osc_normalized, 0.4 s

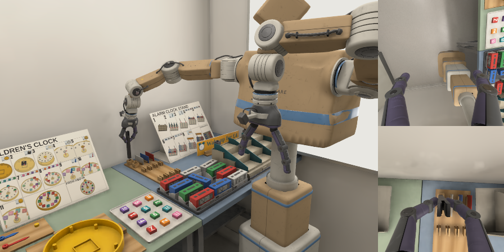R 356 -722 150, 5 -35 -94, -99 -13 0, 10, tips 0 -12 145, 0 14 146. L 368 179 338, 0 0 -100, 0 -100 0, 126, tips 0 75 146, 0 -74 147. Base. Camera 919 610 636, -57 -77 -29, -80 60 -3

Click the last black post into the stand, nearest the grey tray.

[0.048, 0.151, 0.459, 0.011, 0.000, -0.053, 1.00, 0.000, 0.000, 0.000, 0.000, 0.000, 0.000, -0.002, -0.001, 0.001, 0.000, 0.000, 0.000, -1.00, 0.000, 0.000, 0.000, 0.000, 0.000, 0.000, 0.000, 0.000, 0.000]
